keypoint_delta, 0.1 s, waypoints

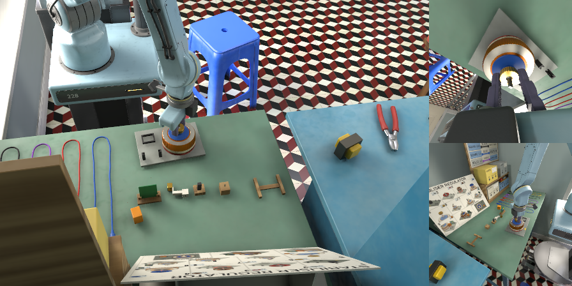R -49 799 707, 0 100 0, -42 0 -91, 28. Base. Camera 875, 4 78 63, 100 -5 0

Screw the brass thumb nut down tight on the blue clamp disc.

R507500494501500467502500533 B500500500
